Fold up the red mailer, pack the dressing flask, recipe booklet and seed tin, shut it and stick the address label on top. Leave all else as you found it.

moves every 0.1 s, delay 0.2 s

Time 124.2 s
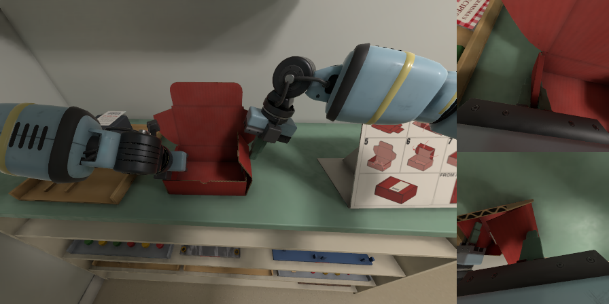C541 R511575332474596500596526497008e588526285 L457594339502577563600501496009e386524282

R490509504509503499500
R489514505513504496500e496491499
R492516505514503494500
R496514504510502492500
R498514504506501491500
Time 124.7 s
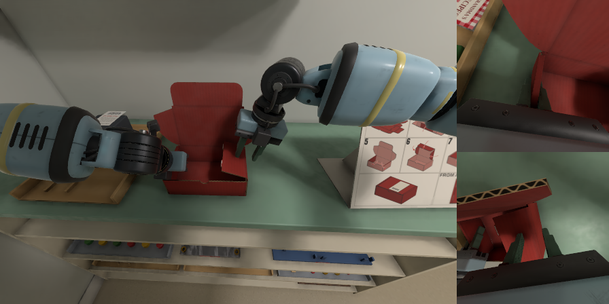C541 R507579333478596516597523496038e586523285 L456595339502577563600501496009e386524283

R499513504504500491500
R500513503504501490500
R501512503505501491500
R501511503506500492497
R502511504507500492500
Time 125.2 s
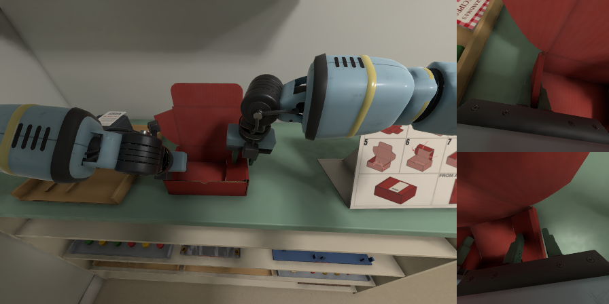C541 R506585335494596528600507496038e578521287 L456595339502577563600501496009e386524283

R503510505507500492500
R503511505510500492500
R504510506514499493491
R505507507516499496500e496493498
R506505507515500500487e502494497
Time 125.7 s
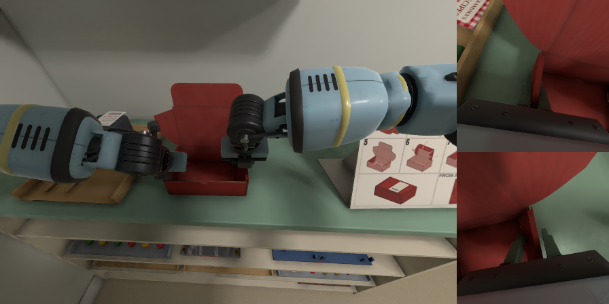C541 R507590337507590543600494496029e573519288 L457595339502577563600501496009e386524283

R509505507514500502500
R509506506512500503500
R506507505507501503500
R505509504502502502484
hold
